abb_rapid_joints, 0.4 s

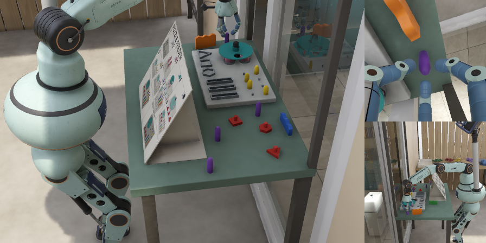R joints -33 67 38 -5 64 -8, 587 397 62, 8 4 -100, 73 68 8, 30, tips 0 -23 146, 20 11 146, -20 12 146. Torso joints 284. Base. Camera 219 -1295 978, 7 77 -63, 99 -12 -3
MoveAbsJ [-33.3,67.3,37.6,-4.8,64.1,-8.2], vmax, fine, tool0;
g_MoveTo 30.3;
Set_thumb [0.0,-23.3,146.4];
Set_index [20.1,11.5,146.3];
Set_middle [-19.8,11.5,146.3];
Set_torso [284.4];
Set_base [0.0,0.0,0.0];

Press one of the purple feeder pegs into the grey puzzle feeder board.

MoveAbsJ [-33.1,69.3,37.2,-4.9,62.4,-8.3], vmax, fine, tool0;
g_MoveTo 19.1;
Set_thumb [0.0,-17.4,146.4];
Set_index [14.5,8.6,146.4];
Set_middle [-14.3,8.7,146.3];
Set_base [-0.1,0.1,0.0];
